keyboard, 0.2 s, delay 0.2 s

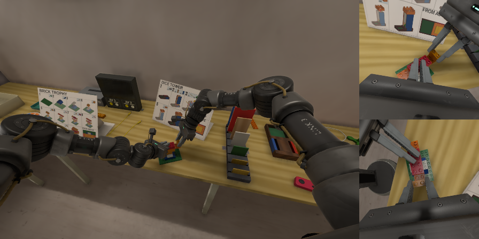R -5 592 474, -42 90 -11, -25 0 97, 30. L -69 586 455, 42 57 71, 86 0 -51, 6. Base. Camera 700, 0 67 74, 100 0 0

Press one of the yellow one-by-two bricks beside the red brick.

R> x30 L> z2
